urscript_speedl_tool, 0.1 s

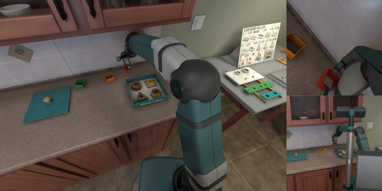R -98 437 601, 4 100 3, -48 -1 88, 22, tips 15 21 125, 15 71 126, 6 43 72. Base. Head 6 50. Camera 1426, 0 76 65, 100 0 0

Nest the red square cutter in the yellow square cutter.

speedl(in_tool([-0.123, -0.187, 0.005, -0.01, -0.08, 0.19]), a=5)
rq_move(207)
set_thumb([0.000, 0.000, 0.000])
set_index([0.000, 0.000, 0.000])
set_middle([0.000, 0.000, 0.000])
set_base([0.000, 0.000, 0.00])
set_head([0.00, 0.00])
